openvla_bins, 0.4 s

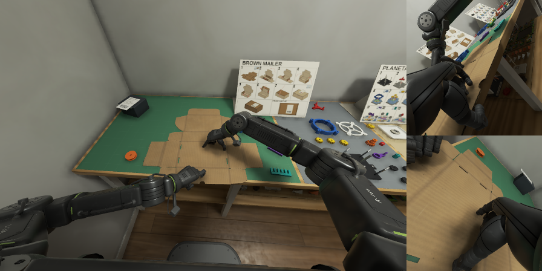R 49 59 652, 0 68 73, -98 -14 13, 63, tips 13 -13 102, 13 90 104, 5 37 63, -8 34 56, -17 33 50. L -22 185 554, 29 46 84, -72 68 -12, 25, tips 13 -13 91, 13 -65 92, 5 -36 62, -8 -34 56, -18 -33 50. Base. Head 2 47. Camera 527, 0 -68 -73

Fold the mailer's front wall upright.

128 128 128 128 128 128 153 128 128 128 128 128 128 128 128 128 128 128 128 128 128 128 129 97 120 112 108 131 80 128 128 128 128 128 128 128 128 128 128 128 128 128 128 128 128 128 128 128 128
